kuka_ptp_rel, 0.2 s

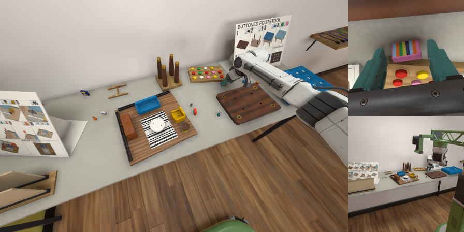R joints 59 65 -84 62 66 -63 -4, 943 -344 34, 35 3 -93, -11 99 -1, 61. Torso joints 412. Base. Head -20 57. Camera 508 171 560, 51 -18 -84, -34 -94 0

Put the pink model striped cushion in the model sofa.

GRIP(37.0)
